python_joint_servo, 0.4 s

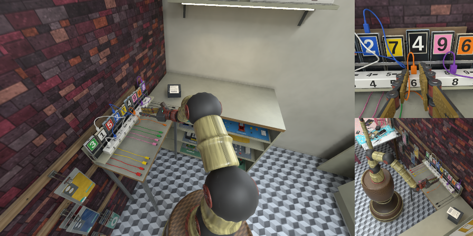R joints 24 7 59 77 108 66 34, 735 -46 125, 78 60 -16, 61 -79 2, 22. Torso joints 110. Base. Camera 45 143 764, 58 -39 -72, -56 -83 0
arm.servo_j([0.414, 0.116, 1.034, 1.347, 1.889, 1.151, 0.597])
arm.gripper.move(0.022)
torso.move(0.110)
base.move(0.000, 0.000, 0.000)

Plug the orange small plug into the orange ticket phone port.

arm.servo_j([0.435, 0.002, 0.828, 1.466, 1.323, 0.845, 1.067])
torso.move(0.112)
